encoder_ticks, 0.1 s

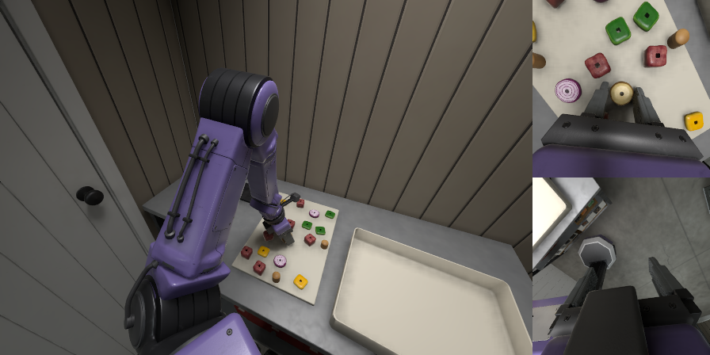R joints 170 75 46 105 42 164 135, 374 -403 356, 0 0 -100, 0 -100 0, 94. L joints 149 13 -29 127 86 -23 67, 422 405 34, 36 -8 -93, -21 -98 0, 45. Torso joints 748. Base. Head 55 36. Camera 101 72 620, 46 66 -59, 82 -58 0
3980,2897,2567,3238,2532,3910,3584,94,3744,2192,1717,3491,3023,1787,2810,45,748,0,0,2048,2672,2460

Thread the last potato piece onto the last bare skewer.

3979,2897,2567,3238,2532,3909,3584,94,3741,2197,1719,3489,3026,1791,2802,42,748,0,0,2048,2671,2459
